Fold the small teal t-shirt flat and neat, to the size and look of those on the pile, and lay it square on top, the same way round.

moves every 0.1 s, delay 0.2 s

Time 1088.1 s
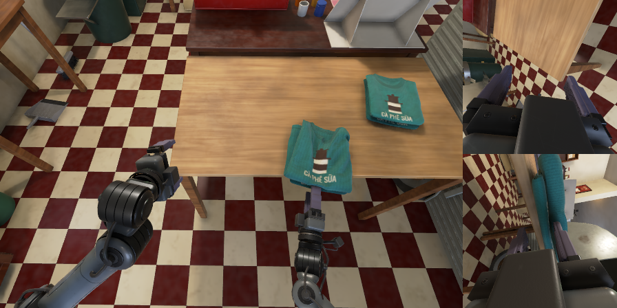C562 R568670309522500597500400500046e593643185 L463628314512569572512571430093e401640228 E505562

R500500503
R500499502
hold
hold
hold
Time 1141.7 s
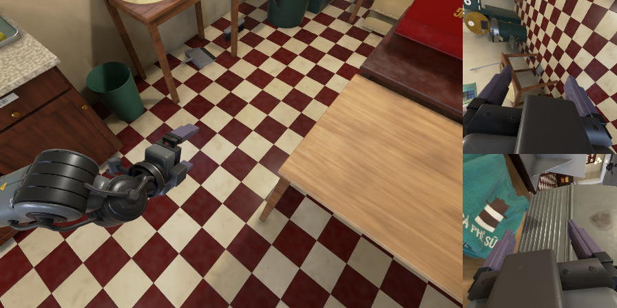C562 R742615236590530530529405509092e638530194 L477611316537553576477585452093e378588265 E505562

Re494505499 L500517500e500517500
Re493505499 L500518500e500518500
Re493506499 L500519500e500519500
Re493506499 L500519500e500519500
Re492507498 L500521500e499520499
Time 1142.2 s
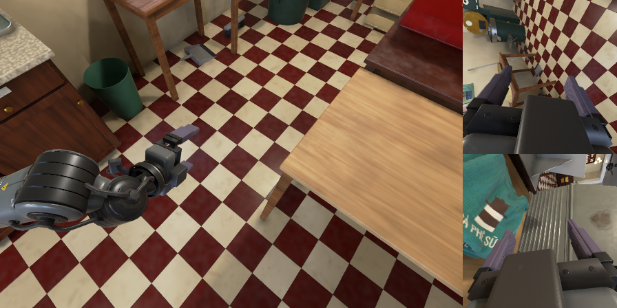C562 R742605236590530530529405509092e634524194 L477612316537553576477585452093e377589264 E505562

Re492507498 L500521500e499521499
Re492508498 L499522500e499521498
Re492508498 L500522500e499521498
Re492508499 L500522500e499521498
Re492509499 L500520500e500520499
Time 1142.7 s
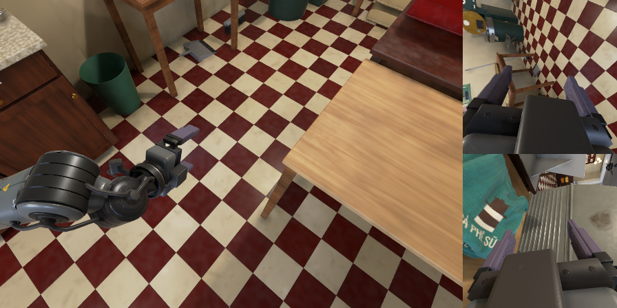C562 R742594236590530530529405509092e630517193 L477613316537553576477585452093e377589264 E505562

Re492509498 L500519500e500520500
Re492509498 L500519500e500520500
Re492510499 L500519500e500519501
Re492511499 L500517500e501518502
Re492510499 L500515500e502517503
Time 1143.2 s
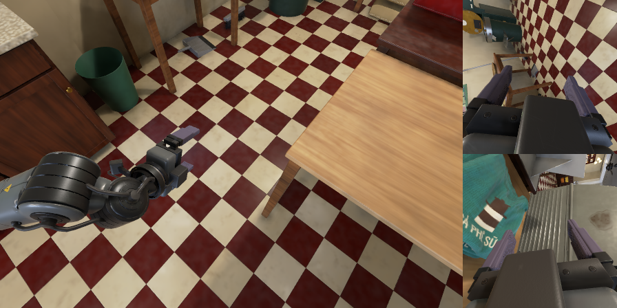C562 R742583236590530530529405509092e626511192 L477613316537553576477585452093e377589263 E505562

Re493510499 L500514500e502515504
Re494509500 L500513500e501513502
R500501500e496507500 L500511500e500511501
Re497505500 L500508500e500508500
R500501500 L500506500e500506500
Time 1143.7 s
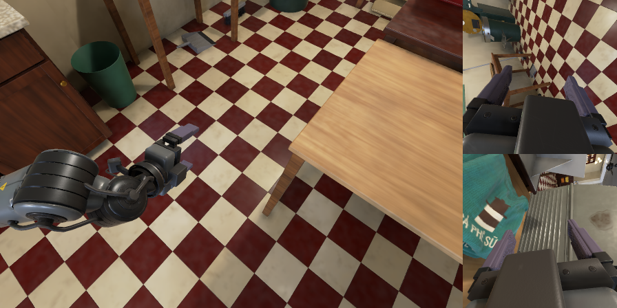C562 R742574236590530530529405509092e622507192 L477611316537553576477585452093e378588265 E505562

L500505500e500504500
hold
hold
hold
hold
E497499
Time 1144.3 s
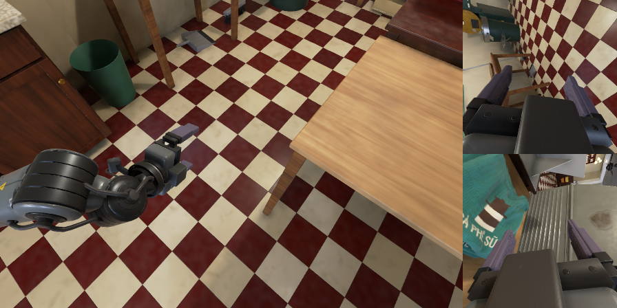C562 R742572236590530530529405509092e621506192 L477611316537553576477585452093e378588265 E505562

E480493
E452483
E420472
E390462
E367454
E354449
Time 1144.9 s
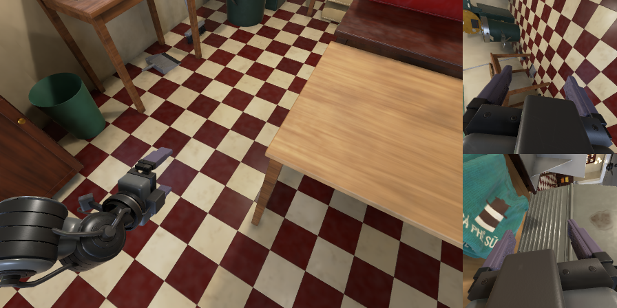C556 R731574304577530556525405517092e628508227 L454613303513553584492585448093e374590225 E488556

E350447
E356449
E371455
E396464
E428475
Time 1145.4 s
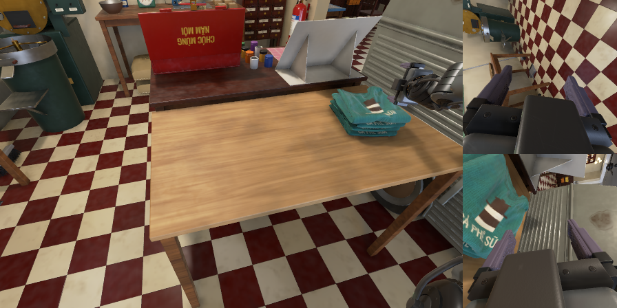C540 R610580442515530594505405530092e594514314 L417619244449553568532585458093e416595132 E442540

hold
hold
hold
hold
hold
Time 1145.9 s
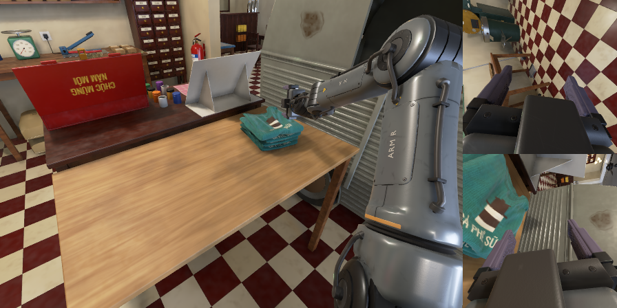C535 R554582461491530595498405530092e569516334 L416621221434553553541585467093e443597113 E428535

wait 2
R501500502
R501500504
R501500506501501500500
R501500508
R500500510501501500500
R501501511501501500500
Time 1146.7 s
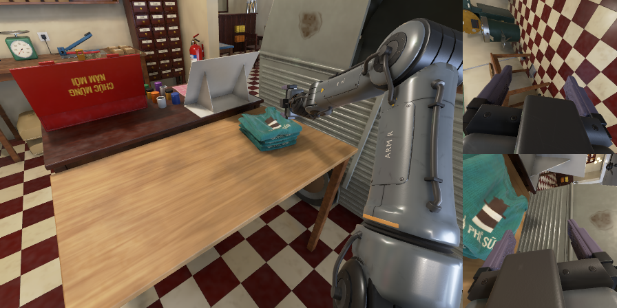C535 R554582463492530595498404530092e569518335 L416621221434553553541585467093e443597113 E428535

R502501513502501500500
R502501515502501500500
R501502515502501500500
R500502515502502500500
R501502515502502500500e494511511
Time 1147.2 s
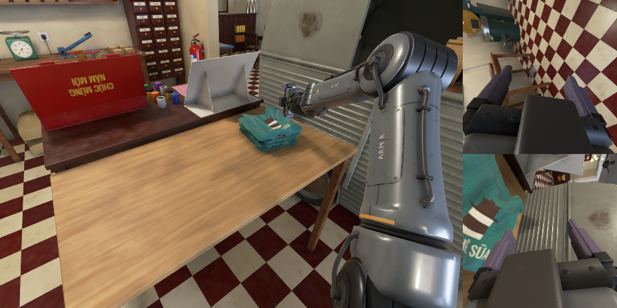C535 R555582471493527596499404527092e569523340 L416621221434553553541585467093e443597113 E428535

R501503515
R500503515502501500500
R501504514502502500500
R500503513502502500500
R499503513502501500500
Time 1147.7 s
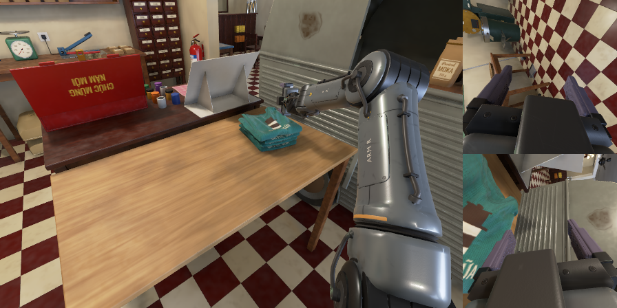C535 R555584479496524597499403524092e567531346 L416621221434553553541585467093e443598113 E428535

R499504513502501500500
R500504512502502500500
R499504512
R498505512501501500500
R498506511502501500500
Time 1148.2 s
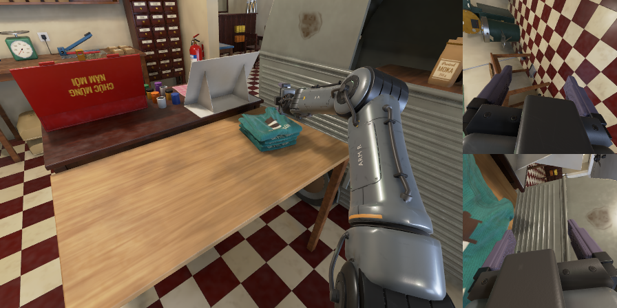C535 R555586486499520598500402520092e566539351 L416621221434553553541585467093e443598113 E428535

R499507510502501500500
R499507508501502500500
R499508506
R500507504
R500507503501500500500
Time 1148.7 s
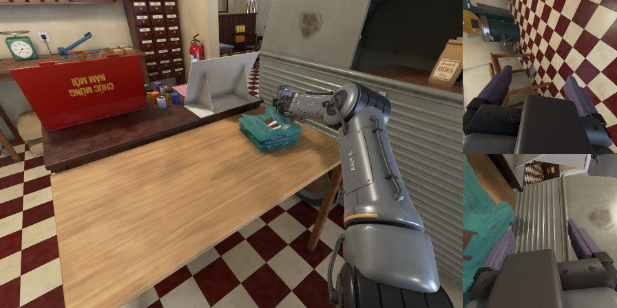C535 R554589492502518598501402518092e564547355 L416621221434553553541585467093e443598113 E428535

R500507502
R500508502
R500506502
R500506501e496504503
R499506501
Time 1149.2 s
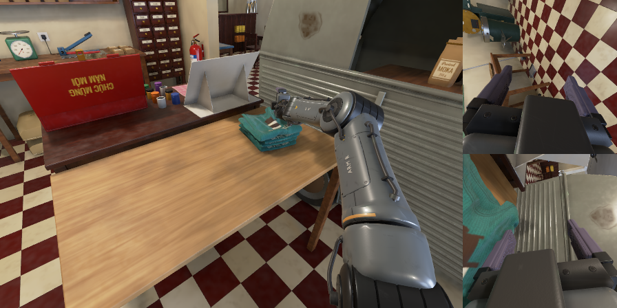C535 R554594494502517598501402517092e564551356 L416621221434553553541585467093e443598113 E428535

R499505501
R500505500
R501504500
R500503500
R500502500
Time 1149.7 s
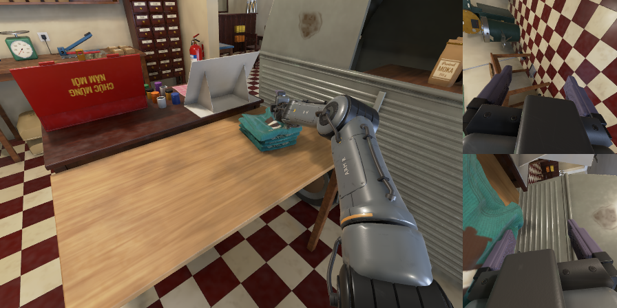C535 R554596494502517598501402517092e563553357 L416621221434553553541585467093e443598113 E428535

hold
hold
hold
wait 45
Re504502500
Re509505500
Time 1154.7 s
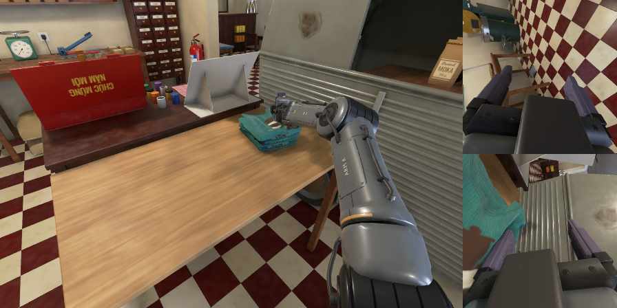C535 R554597494502517598501402517092e563553357 L416621221434553553541585467093e443598113 E428535

Re512507499
Re513508499
Re511507499
Re510508499
Re510509499
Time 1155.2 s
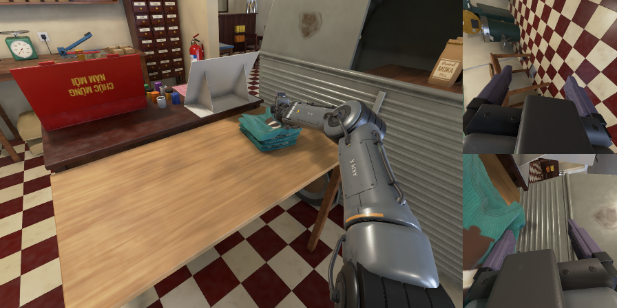C535 R554597494502517598501402517092e569557356 L416621221434553553541585467093e443598113 E428535

Re509509500
Re508508500
Re507508500
Re506507499
R500500500e506508499
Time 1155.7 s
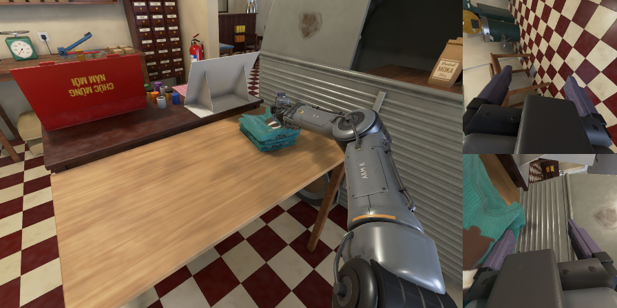C535 R554597494502517598501402517092e574561356 L416621221434553553541585467093e443598113 E428535

Re506509499
hold
Re505507499
hold
Re503507501
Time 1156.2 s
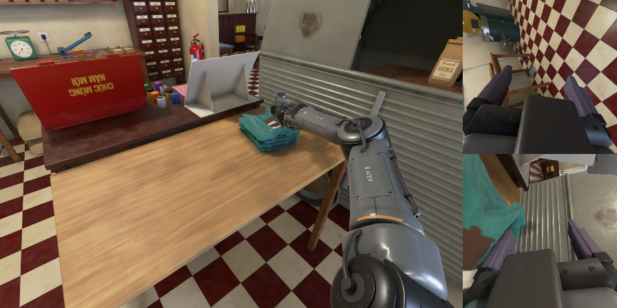C535 R554597494502517598500402517092e577565355 L416621221434553553541585467093e443598113 E428535

Re504508499
hold
Re504508499
hold
Re502506501
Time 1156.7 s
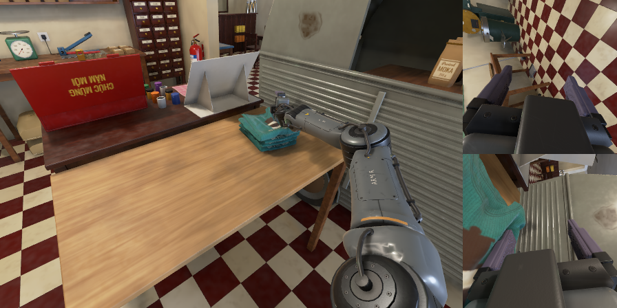C535 R554597494502517598500402517092e579569355 L416621221434553553541585467093e443598113 E428535

hold
Re502506501
hold
R499500500e502506500
R499500501e500506500
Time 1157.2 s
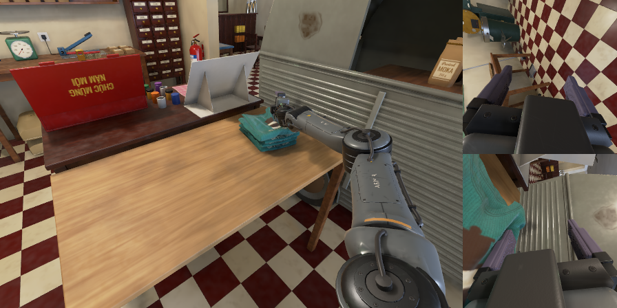C535 R554597494502517598501401517092e580572355 L416621221434553553541585467093e443598113 E428535

R499500502
R500501503
R499500504
R499500505
R499500506
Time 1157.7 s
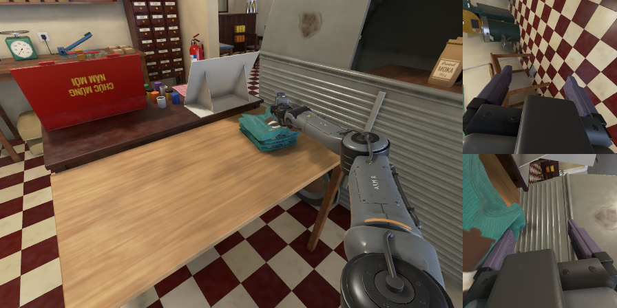C535 R554597495502517598501402517092e578574355 L416621221434553553541585467093e443598113 E428535

R499500506
R498500506
R499500506
R498500506
R499500506
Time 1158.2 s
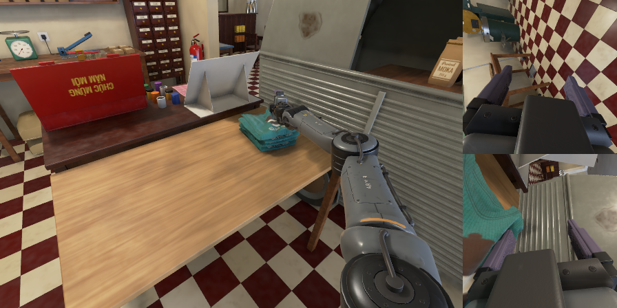C535 R553597498502517598501402517092e573575357 L416621221434553553541585467093e443598113 E428535

R498500506
R499500505
R498500506
R500500506
R498500506
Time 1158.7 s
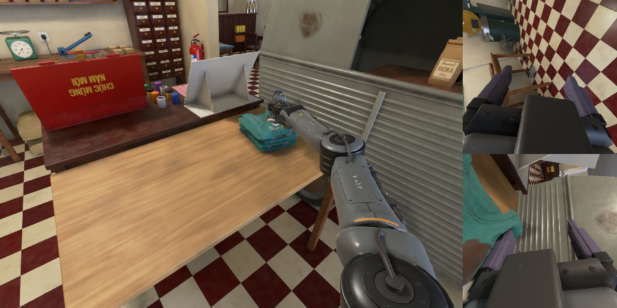C535 R552597502502517598501402517092e566577359 L416621221434553553541585467093e443598113 E428535

R499500506
R499500506
R499500505
hold
R499499501
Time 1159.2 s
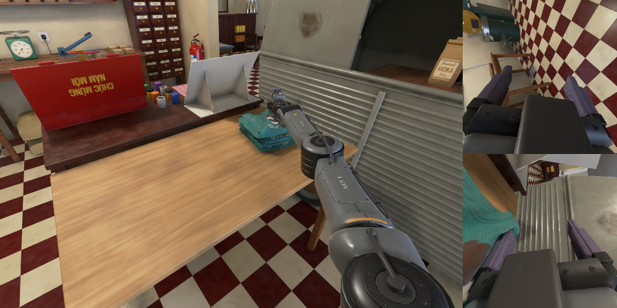C535 R552597505501517598501402517092e554579361 L416621221434553553541585467093e443598113 E428535

hold
R499500500
Re497501500
hold
hold
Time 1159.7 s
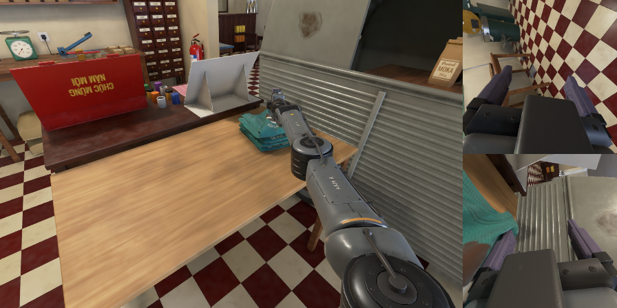C535 R551597505502517598501402517092e550580361 L416621221434553553541585467093e443598113 E428535

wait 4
R500500500
hold
R501501499e514499500
R501500498e525497500
R502499497e524495498
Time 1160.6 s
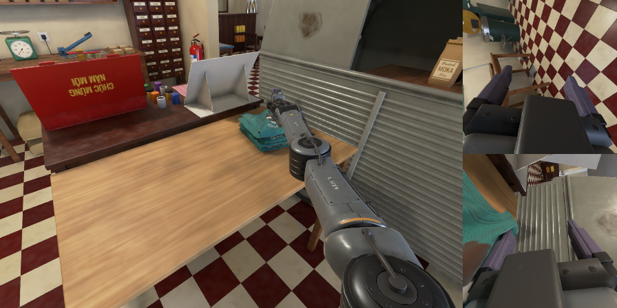C535 R551598505502517598501402517092e553580361 L416621221434553553541585467093e443598113 E428535

R501501496
R500501495
R500500495
R501500496
R501501496
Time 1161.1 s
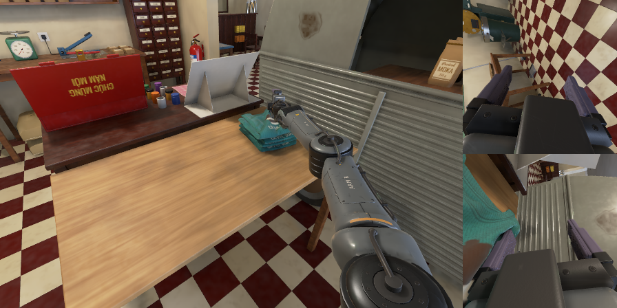C535 R552598503502517599501401517092e564578359 L416621221434553553541585467093e443598113 E428535

R501500495
R501500495
R501501496
R501500496
R501500496
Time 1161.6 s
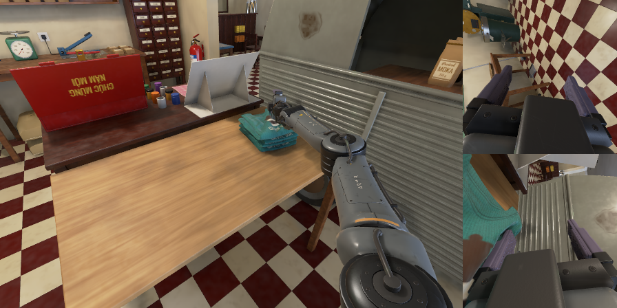C535 R552598500502517599501401517092e569576358 L416621221434553553541585467093e443598113 E428535

R501500497
R501500497
hold
hold
hold
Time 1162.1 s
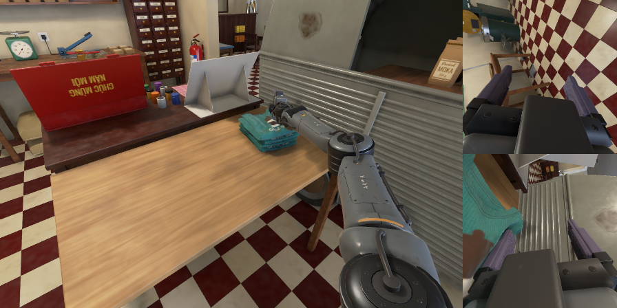C535 R553598499502517599501401517092e573575357 L416621221434553553541585467093e443598113 E428535

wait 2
L500500500
hold
R500499500
R500497500
R500495499
R500494499499500499500
R500492500
R500491500
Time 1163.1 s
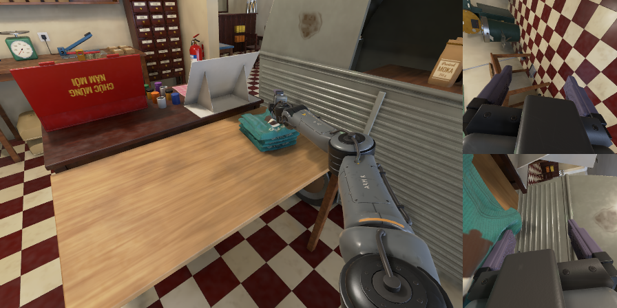C535 R553596499502517598500402517092e573575357 L416621221434553553541585467093e443598113 E428535

R500491500
R500491500
R501491500499500501500
R501491500
R500491500
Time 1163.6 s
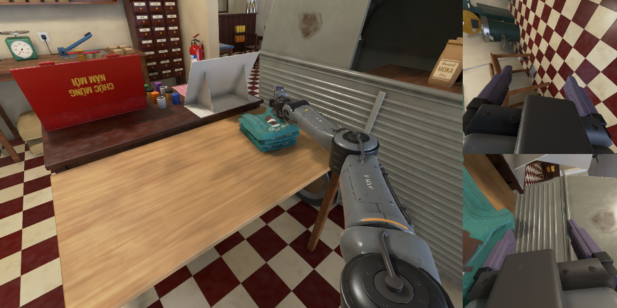C535 R553591498502518598500402518092e574574357 L416621221434553553541585467093e443598113 E428535

R500492499499500500500
R500492498497499500500
R500492497496499500500
R500492496496499500500
R499493495496499500500
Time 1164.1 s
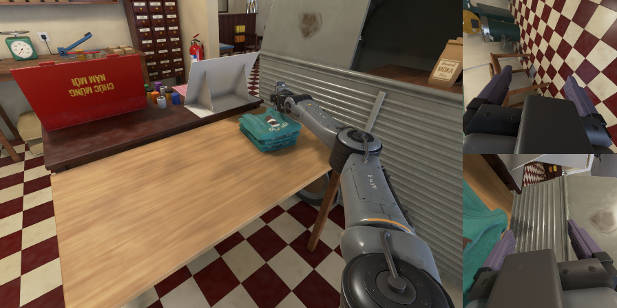C535 R553587498501522598501402522092e574573357 L416621221434553553541585467093e443598113 E428535

R499493493496499500500
R500493492496499500500
R501493492496500500500
R500493492496500500500
R499494493497499500500
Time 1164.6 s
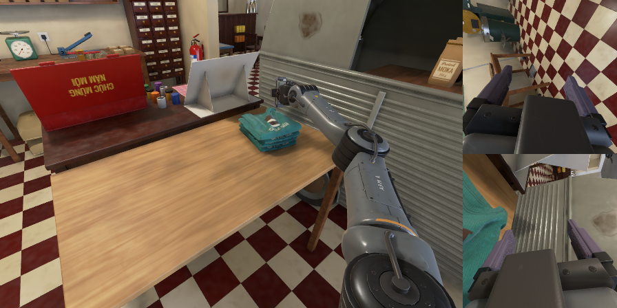C535 R553582494499530596500404530092e577571356 L416621221434553553541585467093e443598113 E428535

R500496495498499500500
R500497496498499500500
hold
hold
hold
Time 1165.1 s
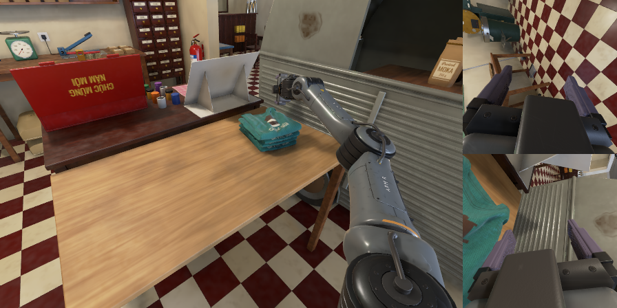C535 R553580491498534594499406534092e579571355 L416621221434553553541585467093e443598113 E428535

R499501502
R499502504500501500500
R498503506501501500500
R496505507
R496507509501501500500
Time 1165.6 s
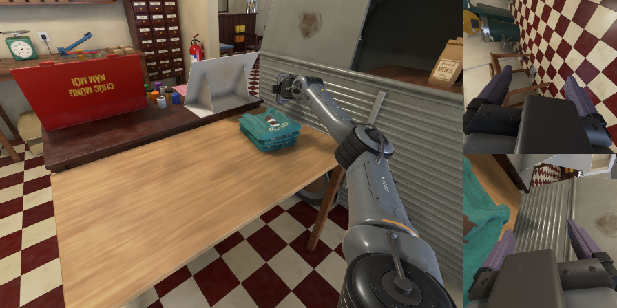C535 R552581492499534594500406534092e577571356 L416621221434553553541585467093e443598113 E428535

R496507511
R495508511501501500500
R495508511502502500500
R496508510
R497508508501501500500
